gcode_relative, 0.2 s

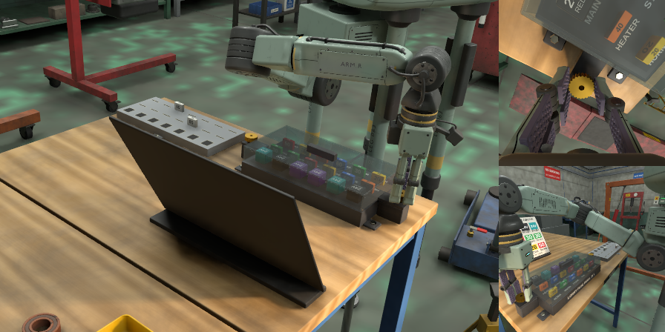R 336 468 929, 1 -1 -100, -63 -78 1, 29. Base. Camera 1104 1175 1487, -45 -76 -47, -87 49 5

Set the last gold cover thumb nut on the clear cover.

G91 G1 X0.0 Y0.0 Z0.0 A0.0 B0.0 C0.0 S42.7
